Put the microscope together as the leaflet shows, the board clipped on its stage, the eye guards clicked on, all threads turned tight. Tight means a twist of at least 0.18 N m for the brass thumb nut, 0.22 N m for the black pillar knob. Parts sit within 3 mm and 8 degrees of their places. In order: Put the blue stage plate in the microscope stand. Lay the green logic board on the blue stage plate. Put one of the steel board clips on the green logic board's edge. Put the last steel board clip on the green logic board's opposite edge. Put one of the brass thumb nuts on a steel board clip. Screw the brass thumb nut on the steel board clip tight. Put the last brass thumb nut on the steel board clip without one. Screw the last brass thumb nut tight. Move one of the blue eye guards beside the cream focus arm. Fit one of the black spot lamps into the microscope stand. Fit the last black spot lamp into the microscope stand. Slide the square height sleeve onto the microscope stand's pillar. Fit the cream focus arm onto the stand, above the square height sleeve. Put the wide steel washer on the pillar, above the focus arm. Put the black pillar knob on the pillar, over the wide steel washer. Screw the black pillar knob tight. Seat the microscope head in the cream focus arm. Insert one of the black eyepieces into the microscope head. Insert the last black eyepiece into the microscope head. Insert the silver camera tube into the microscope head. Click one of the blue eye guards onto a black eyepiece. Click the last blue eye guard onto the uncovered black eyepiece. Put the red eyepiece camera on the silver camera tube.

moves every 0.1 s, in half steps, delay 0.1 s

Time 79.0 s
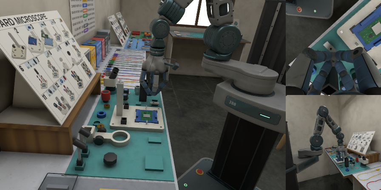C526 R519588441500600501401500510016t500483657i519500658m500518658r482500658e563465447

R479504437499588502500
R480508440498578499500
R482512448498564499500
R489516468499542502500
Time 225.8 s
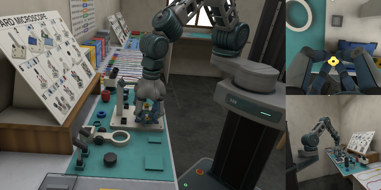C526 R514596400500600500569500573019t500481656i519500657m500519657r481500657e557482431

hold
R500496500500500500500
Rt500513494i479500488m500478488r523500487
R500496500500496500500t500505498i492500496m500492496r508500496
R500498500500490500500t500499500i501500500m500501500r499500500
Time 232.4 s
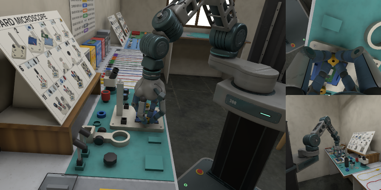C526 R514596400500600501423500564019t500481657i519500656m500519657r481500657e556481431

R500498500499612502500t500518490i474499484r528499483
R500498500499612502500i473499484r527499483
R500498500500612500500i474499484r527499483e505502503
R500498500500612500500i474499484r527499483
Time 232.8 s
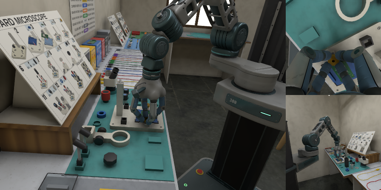C526 R514596400500600500505500600019t500481656i519500657m500519657r481500657e556481431

R500498500500612500500i474499484r528499483
R500498500500606500500i474499484r527499483
R500498500500568500500i474498484r527498482
Ri474498484r527498482e505506503
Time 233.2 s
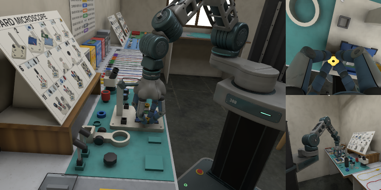C526 R514596400500600500565500576019t500481657i519500657m500519657r481500657e556481431

Ri474498484r527498482
Ri474498484r527498483
Rt500514493i480499489m500479488r521499488
R500498500500496500500t500505498i493500497m500493497r507500497
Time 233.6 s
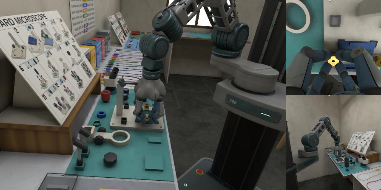C526 R514596400500600500569500573019t500481656i519500657m500519657r481500657e557482431

R500498500500490500500t500499500i501500500m500501500r499500500
R500498500500478500500t500497500i503500500m500503500r497500500
R500500500500462500500t500497500i503500500
R500500500500434500500r498500499
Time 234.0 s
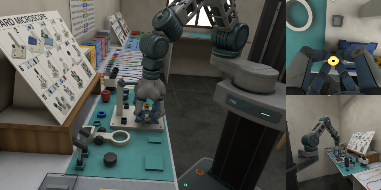C526 R514596400500600500560500580024t500478657i522500657m500522658r478500657e557482431

R500500500500406500500m500501500
R500500500500392500500
R500500500500390500500m500502500e503502499
R501500498500388500500t500499500i501500500r499500501
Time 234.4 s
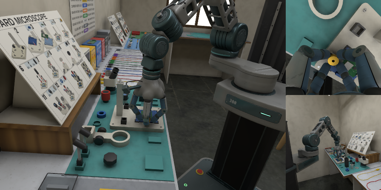C526 R514596400500600500485500599027t500477657i523500657m500523657r477500656e556481431

R502500501500388500500m500502500r498500501
R500500500500390500500t500499500i501500500
R500500500500390500500e500502500
R500500500500390500500t500499500
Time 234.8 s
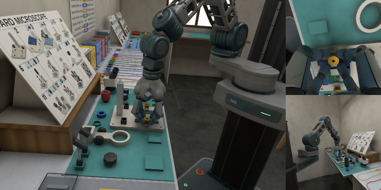C526 R514596400500600500424500565030t500476657i524500657m500525657r476500657e556481431

R500500500501390498500i501500500
R500500500501390498500
R500500500500390500500e502502501
R500500500500388500500
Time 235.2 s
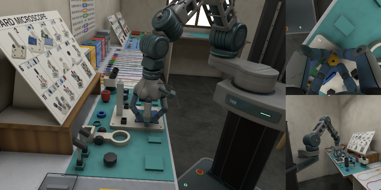C526 R514596400500600500401500489031t500475657i525500657m500525657r475500657e556480431

R500500500500388500500
R500500500500390500500
R500498500500390500500e502498501
R500498500500390500500
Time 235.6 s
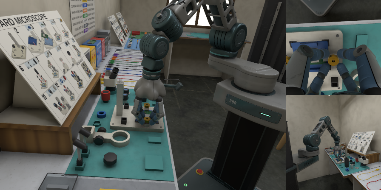C526 R514596400500600500449500414031t500475657i525500657m500525657r475500657e556480431

R500500500501390498500
R499502497500390500500e499502497
R500500500500390500500
R502498501500390500500
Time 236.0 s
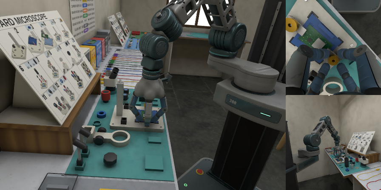C526 R514596400500600500517500401031t500475657i525500657m500525657r475500657e555480430

R500500500500396500500
R498500499500434500500
R500500500e503502502
Re506506501
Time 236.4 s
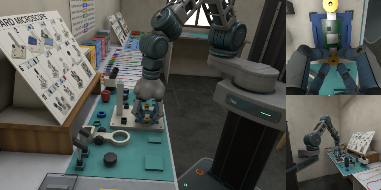C526 R514596400501600500570500428031t500475657i525500657m500525657r475500657e555480430

hold
hold
R500502500500456500500
R500500500500410500500
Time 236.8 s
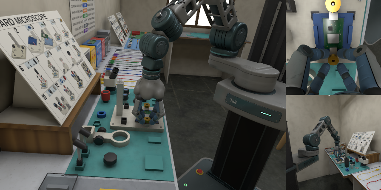C526 R514596400500600500572500431031t500475657i525500657m500525657r475500657e555480430

R500498500500392500500
R500500500500392500500e503498502
R500500500500392500500
R502500501500400500500
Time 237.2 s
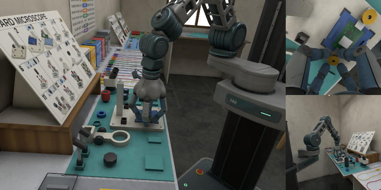C526 R514596400500600500599500511031t500475657i525500657m500525657r475500657e555480430

R500498500500436500500
R500500500
hold
hold
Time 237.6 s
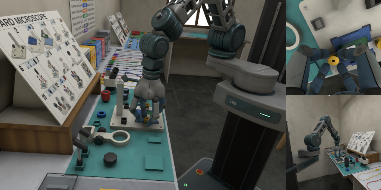C526 R514596400500600500592500539031t500475657i525500657m500525657r475500657e555479430

R500500500500502500500t500504500i496500500m500495500r504500500
R500500500500506500500
R500500500500514500500t500504500i496500500m500495500r504500500
R500500500500528500500t500504500i496500500m500495500r504500500
R500500500500560500500t500499500i496500500m500499500r505500500e505504503
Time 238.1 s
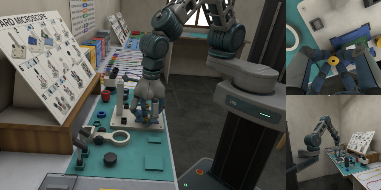C526 R514596400500600500595500532023t500479657i522500657m500521658r479500657e555479430

R500500500500592500500t500505498i492500497m500491496r508500497
R500500500499608502500t500517491i475500485m500473484r525500485
R500500500500610500500t500527483i462500471m500460470r539500470
R500500500500610500500t500529481i458500467m500457466r542500466e502500501
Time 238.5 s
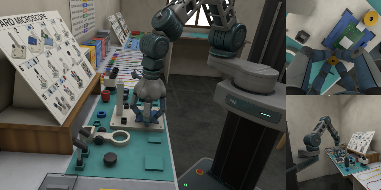C526 R514596400500600500590500457019t500481656i519500657m500519657r481500657e555479430

R500498500500610500500
R500498500500610500500t500527482
R500498500500610500500e505502503
R500498500500610500500
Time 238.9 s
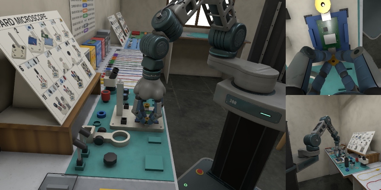C526 R514596400500600500540500408018t500481656i519500656m500518657r482500657e555480430

R500498500500610500500
R500498500501610498500
R500498500500610500500e504504500
R500498500500610500500
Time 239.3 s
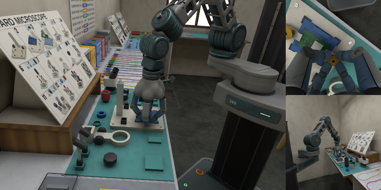C526 R514596400500600500461500408018t500481656i519500656m500518657r482500657e556480430

R500498500500610500500
R500498500500610500500
R500498500500610500500e503502502
R500498500500610500500
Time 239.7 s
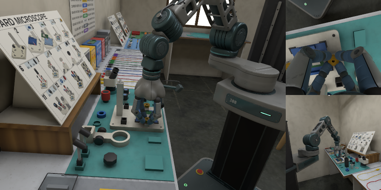C526 R514596400500600500407500464018t500481656i519500656m500518657r482500657e556480430

R500498500500610500500
R500498500500610500500
R500498500500610500500e506502506
R500498500500610500500
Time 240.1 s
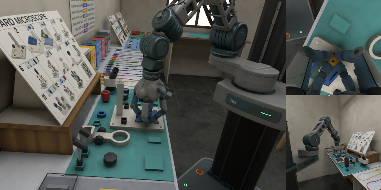C526 R514596400500600500410500543018t500481656i519500656m500518657r482500657e556481430

R500496500500610500500
R500498500500612500500
R500498500500612500500e505502503
R500498500500612500500
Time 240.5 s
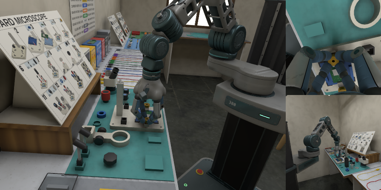C526 R514596400500600501468499595018t500481656i519500656m500519657r482500657e556481431

R500498500499608502500
R500498500499582502500
R500496500500554500500
R500496500500530500500
